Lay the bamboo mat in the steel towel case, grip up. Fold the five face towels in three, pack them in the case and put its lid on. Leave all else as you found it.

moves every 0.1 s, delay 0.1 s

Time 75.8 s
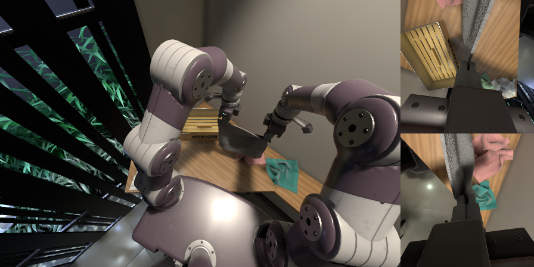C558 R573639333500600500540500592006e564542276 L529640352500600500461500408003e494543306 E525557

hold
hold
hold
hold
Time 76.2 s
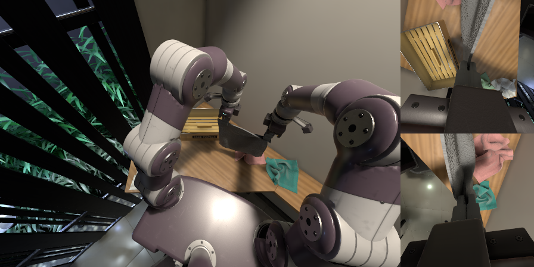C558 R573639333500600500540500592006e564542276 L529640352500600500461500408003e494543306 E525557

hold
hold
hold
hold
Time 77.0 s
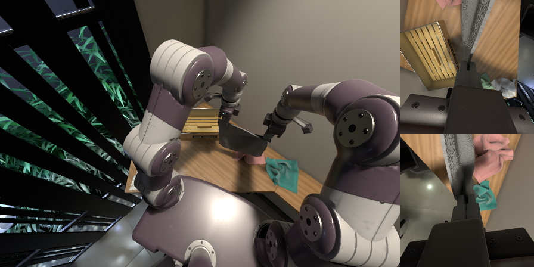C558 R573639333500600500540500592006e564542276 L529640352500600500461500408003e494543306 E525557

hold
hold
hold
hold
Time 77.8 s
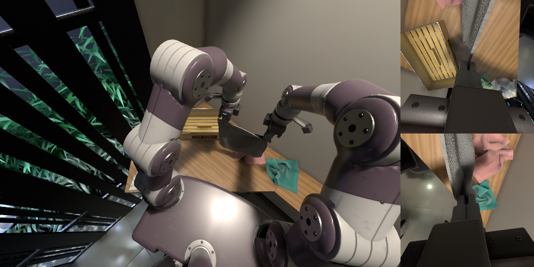C558 R573639333500600500540500592006e564542276 L529640352500600500461500408003e494543306 E525557

hold
hold
hold
hold
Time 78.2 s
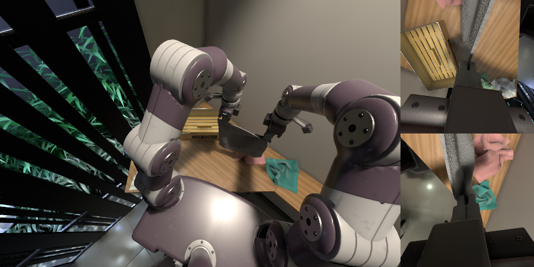C558 R573639333500600500540500592006e564542276 L529640352500600500461500408003e494543306 E525557

hold
hold
B500500502
B499500511
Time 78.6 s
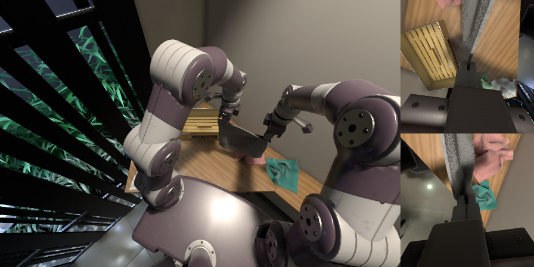C558 R573639333500600500540500592006e564542276 L529640352500600500461500408003e494543306 E525557

B496499526
B494498542
B492498555
B491497565
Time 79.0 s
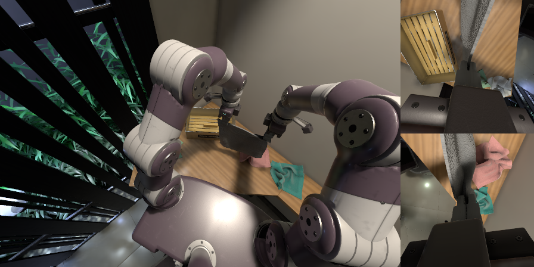C558 R573639332500600500540500592006e565542275 L529640351500600500461500408003e495543306 E525557

B490497571
B490497573
B491497570
B492497562
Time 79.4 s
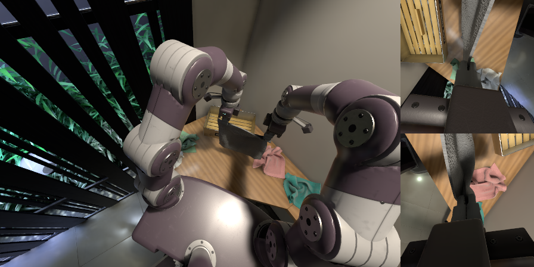C558 R573639332500600500540500592006e565542275 L529640352500600500461500408003e496543307 E525557

B493498551
B495499537
B497499521
hold
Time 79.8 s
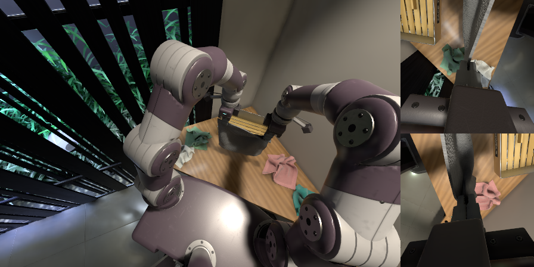C558 R573639333500600500540500592006e565542276 L529640352500600500461500408003e495543307 E525557

hold
hold
hold
hold
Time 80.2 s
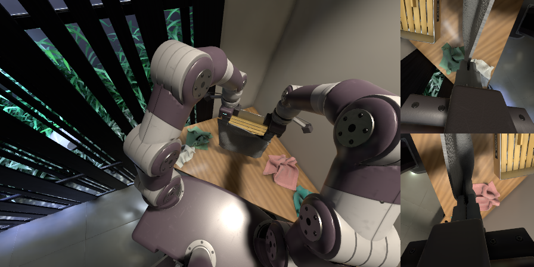C558 R573639333500600500540500592006e564542276 L529640352500600500461500408003e494543306 E525557

hold
hold
hold
hold
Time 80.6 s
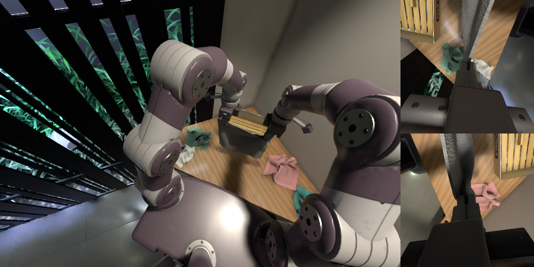C558 R573639333500600500540500592006e564542276 L529640352500600500461500408003e494543306 E525557

E496501
E476506
E447513
E421519
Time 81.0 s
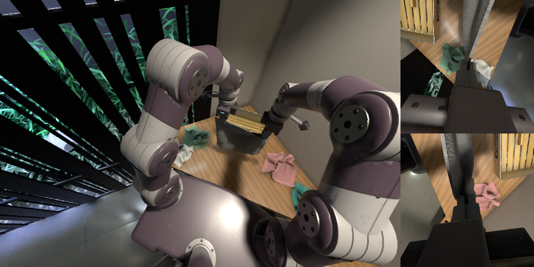C558 R568639336500600500536500593006e562542279 L524640353500600500465500406003e491543306 E522558

E411521
E425517
hold
hold
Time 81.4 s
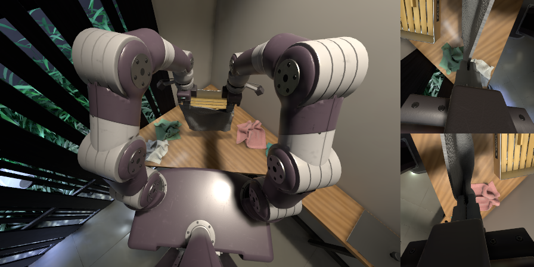C563 R530638352500600500503500600006e543541297 L483638354500600500498500400003e467541299 E503562

hold
hold
hold
hold
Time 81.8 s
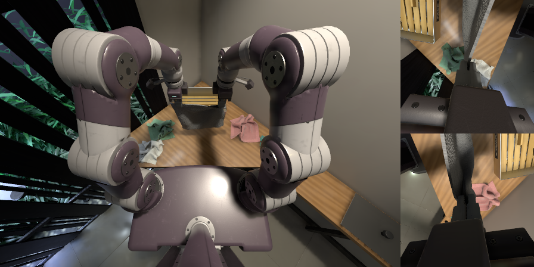C563 R525638353500600500498500600006e540540299 L477638353500600500502500400003e464541297 E500563

hold
hold
hold
hold
hold
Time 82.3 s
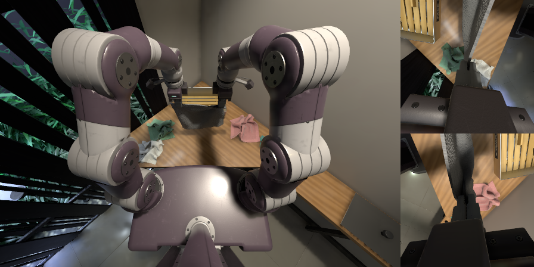C563 R525638353500600500498500600006e540540299 L477638353500600500502500400003e464541297 E500563

hold
hold
hold
hold
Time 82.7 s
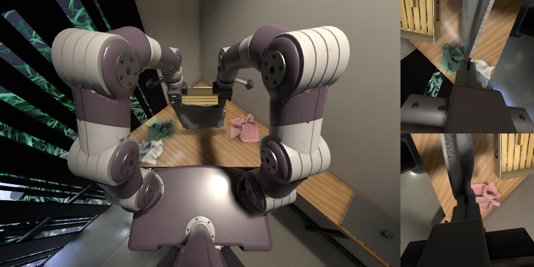C563 R525638353500600500498500600006e540540299 L477638353500600500502500400003e464541297 E500563

hold
hold
hold
hold
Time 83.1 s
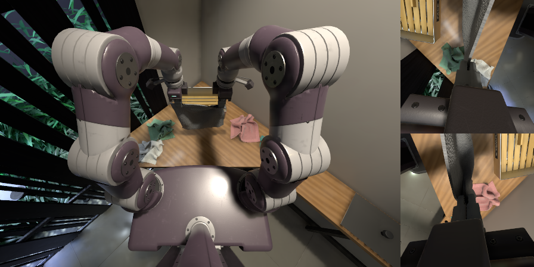C563 R525638353500600500498500600006e540540299 L477638353500600500502500400003e464541297 E500563

hold
hold
hold
hold
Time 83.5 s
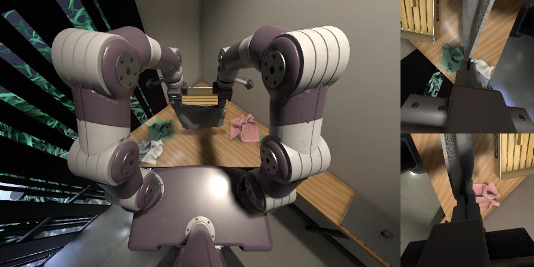C563 R525638353500600500498500600006e540540299 L477638353500600500502500400003e464541297 E500563

hold
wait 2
R500503492 L500501492
R500507485 L501503484
R500511476 L501505475
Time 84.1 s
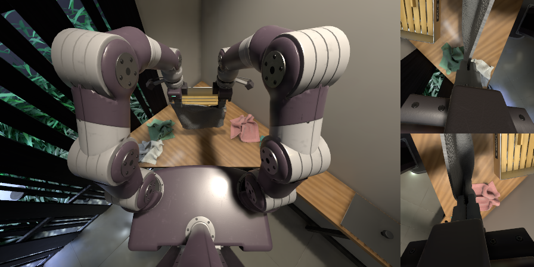C563 R525638352500600500498500600006e540540298 L477638352500600500502500400003e464541296 E500563

R500513470 L501506470
R500515468 L501508468
R500516469 L501509469
R500517470 L500510470
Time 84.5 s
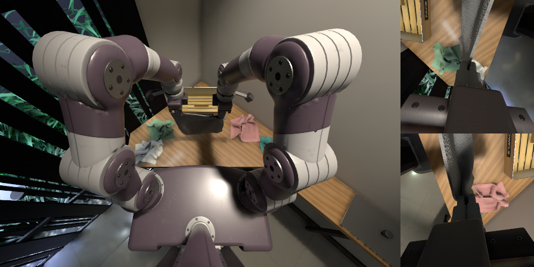C563 R525644342500600500498500600006e541539294 L478641341500600501502501400003e464538290 E500563

R500516471 L500511471
R500515471 L500512470
R500516470 L500512469
R500516469 L500512469
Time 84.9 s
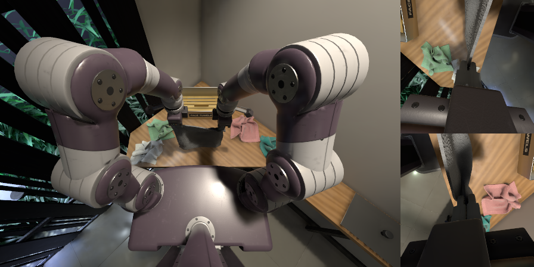C563 R525651330501600500498500600006e540538290 L478646329500600501502501400003e464537284 E500563

R500515470 L500513471
R500515474 L500514474
R500516480500500501500 L500515480
R500516490 L500515490
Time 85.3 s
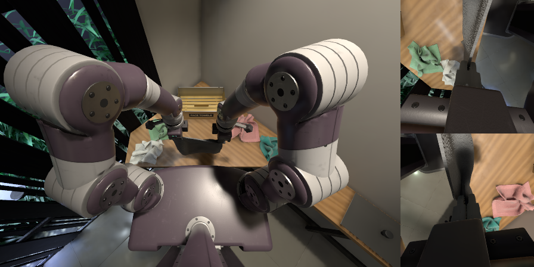C563 R526658318501600500498500600006e539539288 L479652318500600501502501400003e464537281 E500563

R500516500 L500515500
R500517508 L500516509
R501517514 L500517514
R501517518 L500517517
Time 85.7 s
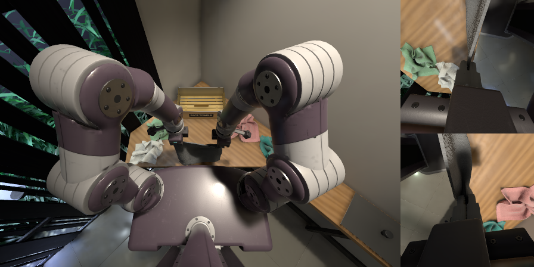C563 R526665317500600500498500600006e537543294 L479659316500600500502500400003e466540286 E500563

R500516519 L500517519
R500517519 L500517519
R500517518 L500517519
R501517519 L500517519
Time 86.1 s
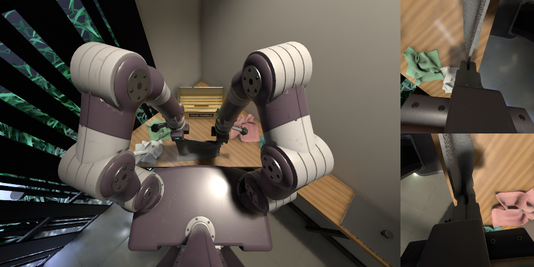C563 R525672325500600500499500600006e534549303 L479666324500600499502499400003e469546296 E500563

R501517520 L500517520
R500518521 L500517521
R500518522 L500517521
R501518522 L500518521
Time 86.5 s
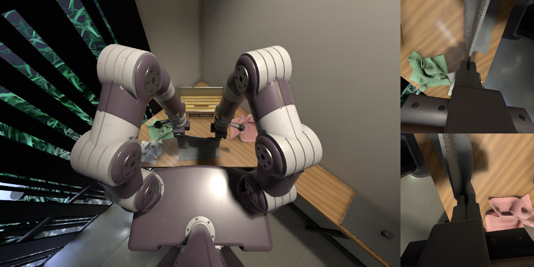C563 R525680333500600500498500600006e533557312 L478674333500600500502500400003e470553306 E500563

R501517522 L500518522
R500517522 L500517522
R500517522 L500517522
R500517521 L500517522
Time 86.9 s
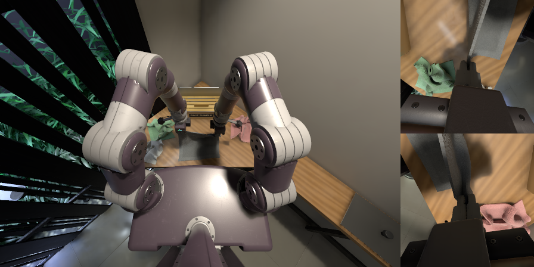C563 R525688343500600499498501600006e533565320 L478682342500600499502499400003e471561314 E500563

R500517521 L500517522
R501516520 L500517522
R501516520 L500517521
R500516520 L500516521
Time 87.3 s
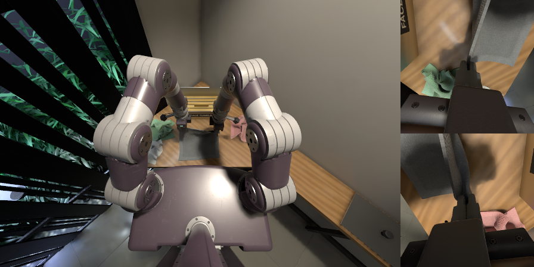C563 R525696352500600499498501600006e533574326 L478690351500600500502500400003e471569322 E500563

R500516520 L500516521
R500515520 L500516522
R500515520 L500516522
R501515520 L500516522
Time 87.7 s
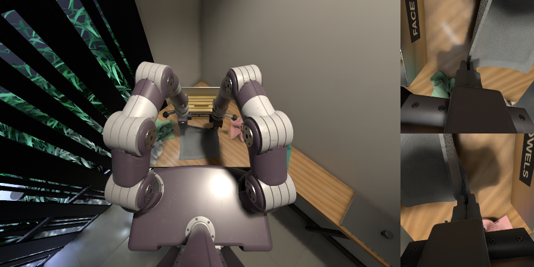C563 R525703361500600500499500600006e533582331 L478697361500600500502500400003e471578328 E500563

R501514519 L500516521
R500511516 L500513517
R500508511 L500509512
L500503506
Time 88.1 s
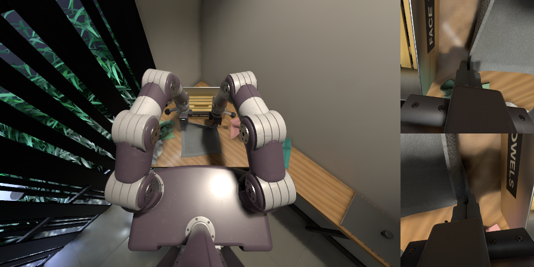C563 R525709369500600500498500600006e533591335 L478704369500600499502499400003e471588332 E500563

R500500500 L500500501
R500499499
hold
hold
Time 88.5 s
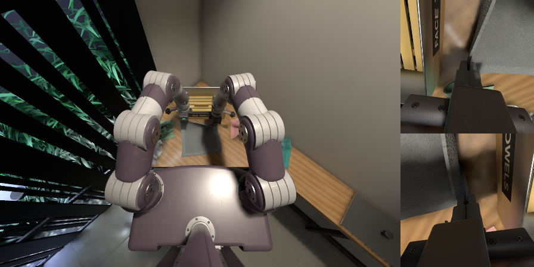C563 R525710370500600500498500600006e533592335 L478705371500600500502500400003e470589333 E500563

hold
hold
R500498498501499499500 L499497495501499500500
R499496496502497499500 L499494490502498500500
R498495494504495500500 L499492485504496500500
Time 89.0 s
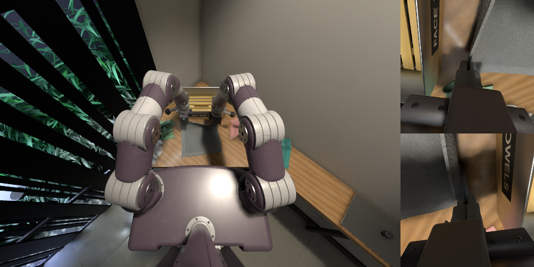C563 R525710370500600501498499600006e533592335 L478705370500600501503501400003e470589332 E500563

R499495492505494500500 L499492482505495500500
R499496491505495500500 L499494480505494500500
R500497491505495500500 L500496480504495501500
R501498491506497500500 L500499480505497501500
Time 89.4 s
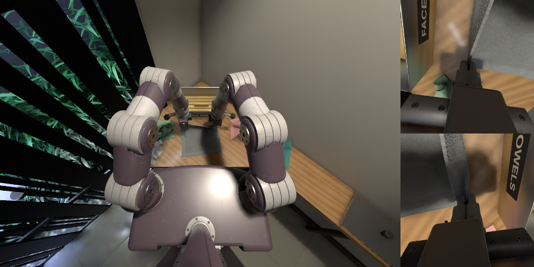C563 R524708367499600507490493599006e532589333 L478702363500600508511508401003e471583329 E500563

R501500490507499501500e498493499 L500502480507499501500
R500500490508500501500 L501504480508499501500
R499501488507500501500 L502506480507499501500
R499501488507500501500 L501507480507500501500
